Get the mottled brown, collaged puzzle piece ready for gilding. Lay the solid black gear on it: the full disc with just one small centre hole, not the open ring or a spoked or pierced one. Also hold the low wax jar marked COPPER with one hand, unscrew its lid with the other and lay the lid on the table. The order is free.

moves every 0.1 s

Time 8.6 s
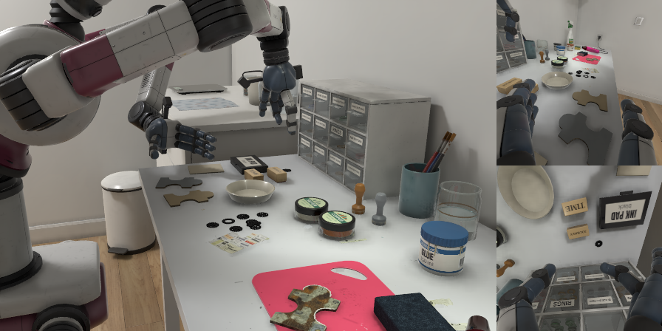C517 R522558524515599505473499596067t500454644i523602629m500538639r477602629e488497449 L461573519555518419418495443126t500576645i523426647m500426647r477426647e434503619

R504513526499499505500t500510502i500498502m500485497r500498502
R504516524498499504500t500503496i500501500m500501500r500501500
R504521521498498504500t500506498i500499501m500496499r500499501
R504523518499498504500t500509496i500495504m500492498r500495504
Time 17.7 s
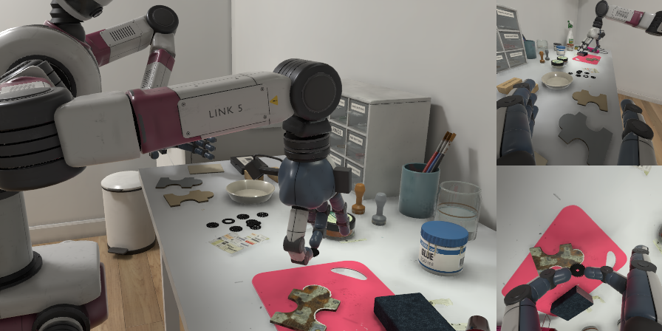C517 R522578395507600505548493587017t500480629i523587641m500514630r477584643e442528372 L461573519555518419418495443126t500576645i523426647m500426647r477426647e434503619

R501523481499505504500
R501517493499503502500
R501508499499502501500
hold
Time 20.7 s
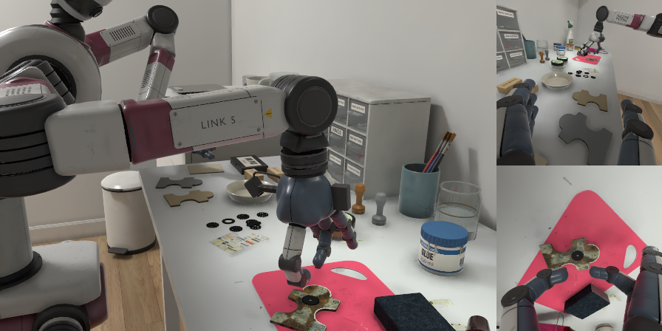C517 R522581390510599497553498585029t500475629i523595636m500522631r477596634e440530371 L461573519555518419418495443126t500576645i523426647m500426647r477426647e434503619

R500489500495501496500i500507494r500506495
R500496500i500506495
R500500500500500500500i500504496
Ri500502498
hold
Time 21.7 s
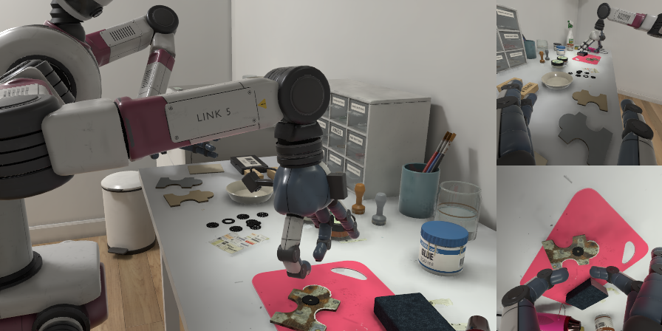C517 R522578390513599492553500585028t500476629i523602629m500522631r477602630e439530371 L461573519555518419418495443126t500576645i523409638m500426647r477409638e434503619

Li500489491r500489491
hold
hold
hold
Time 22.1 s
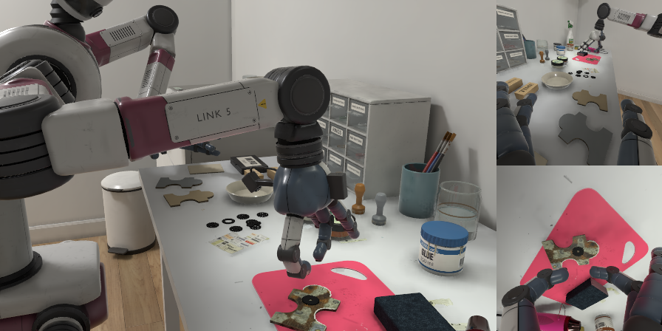C517 R522578390513599492553500585028t500476629i523602629m500522631r477602630e439530371 L461573519555518419418495443126t500576645i523399630m500426647r477399630e434503619

Rt500494507i500497503m500506506r500497503 Li500499499r500499499
Rt500480515i500488509m500522514r500488509
Rt500461517i500478514m500540516r500479514
Rt500459511i500477514m500544509r500476514
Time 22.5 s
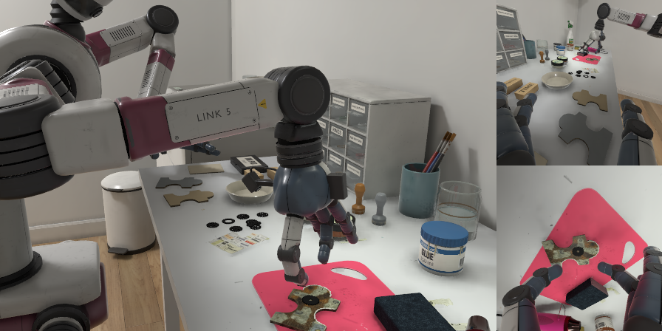C517 R522578390513599492553500585066t500459643i523591638m500543645r477592638e439530371 L461573519555518419418495443126t500576645i523398629m500426647r477398629e434503619

Ri500483509r500482509
Rt500481498
Rt500490498i500495502m500505499
hold
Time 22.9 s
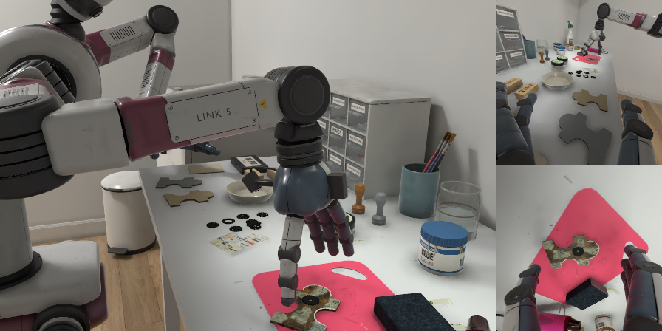C517 R522578390513599492553500585126t500427646i523575646m500573647r477574646e439530371 L461573519555518419418495443126t500576645i523398629m500426647r477398629e434503619

R500499501500501499500t500502499i500495500m500496500r500495500 L500499500t500496500m500504500
R501494505501506497500t500511499i500488500m500488500r500488500 L502494499t500488500m500512500
R503486510502512494500i500488500m500488500r500488500 L505487497m500512500
R506476521503517491500t500510500i500489500m500489500r500489500 L510476493t500490499m500511499
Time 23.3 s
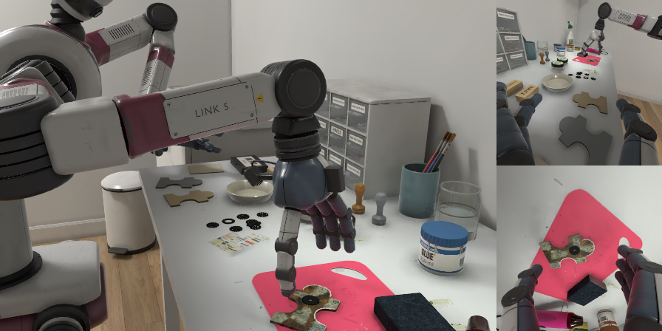C517 R523575392517598492561496579112t500434645i523564647m500563647r477563647e439530371 L462570519555518419418495443112t500566646i523398629m500436647r477398629e433500619

R509469532504520489500t500507500i500489500m500489500r500489500 L514468489499500498500t500492499m500511499
R511470541506523489500t500506500i500496500m500496500r500496500 L520467485498501495500t500493500m500505500
R513477547507524490500t500506500i500496500m500496500r500496500 L525471481497502492500t500494500m500504500
R515487550508525492500t500507500i500496500m500497500r500497500 L529477478495502489500t500500501m500506501
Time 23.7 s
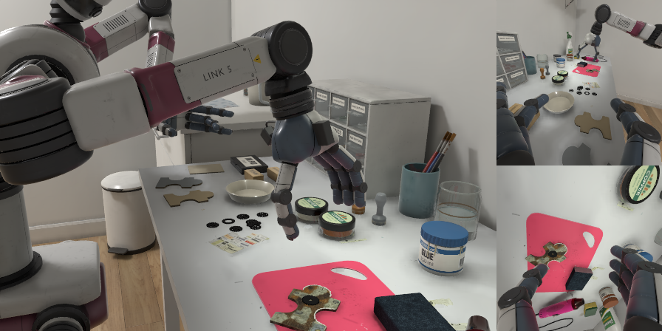C517 R527564406529595491579482559097t500440645i523556647m500555647r477555647e445525373 L469558513555514418417498444096t500559645i523398629m500445646r477398629e432492615

R516494551509525496500t500498500i500498500m500498500r500498500e532484519 L531482477494501486500t500493502i500503503m500523500r500503503e520512483
R517498552509525501500t500499500i500498500m500498500r500498500 L533487476493501485500t500498499i500499500m500501500r500499500e525518478
R517501552510525505500t500503500i500499500 L533489475493501485500t500498499m500498500e525522478
R517504552510525509500t500503500 L531492477493500485500t500499499i500499499m500489500r500499499
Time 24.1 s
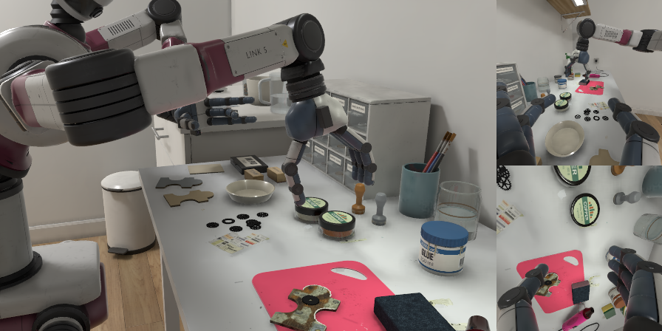C517 R535562431527596492595475518093t500442646i523553647m500553647r477553647e461518384 L484550502554493416417511446085t500555646i523397629m500453647r477397629e441499606

R516509549509523513500t500503500 L526493481494499486500
R514520537508521516500t500502500i500499500m500499500r500499500 L519495486494499488500
R510527524507518515500t500505500i500497500m500497500r500497500 L512498492495499490500
R505524511504512510500t500501500i500499500m500500499r500499500 L505500496497499494500
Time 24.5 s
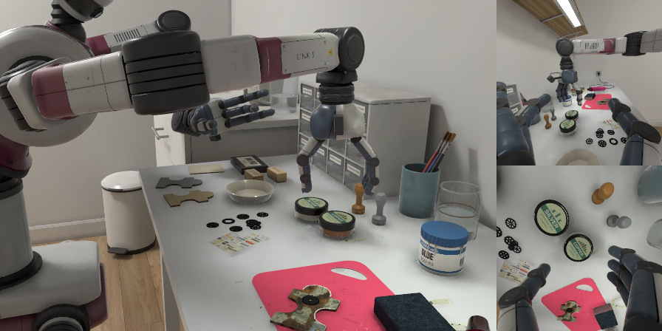C517 R541570447504600498599496485089t500446646i523552647m500552647r477552647e476515400 L493547495552477418420521444090t500555645i523398629m500448647r477398629e447507600

R501516503502507505500t500504500i500498500m500498500r500498500
R500508500t500499500i500501500m500501500r500501500
Rt500499499
hold
